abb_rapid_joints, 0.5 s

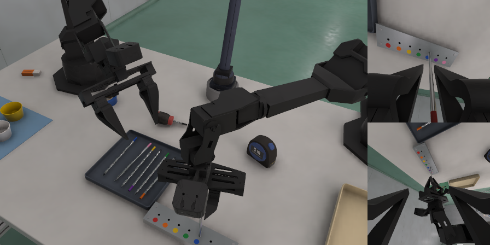R joints 44 12 88 20 39 -27, 430 -58 214, 34 61 -71, -87 50 2, 66. L joints 44 48 41 -9 86 51, 499 89 94, 18 5 -98, -11 99 3, 18. Camera 841 185 637, -70 -26 -66, -35 94 0
T_ROB_R: MoveAbsJ [43.6,11.9,87.7,19.6,38.8,-26.9], vmax, fine, tool0;
T_ROB_R: g_MoveTo 66.0;
T_ROB_L: MoveAbsJ [44.2,47.7,40.7,-9.3,86.3,50.7], vmax, fine, tool0;
T_ROB_L: g_MoveTo 17.7;

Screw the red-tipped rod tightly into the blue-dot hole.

T_ROB_R: g_MoveTo 65.8;
T_ROB_L: MoveAbsJ [40.2,42.0,51.0,2.0,76.7,-12.4], vmax, fine, tool0;
T_ROB_L: g_MoveTo 0.0;
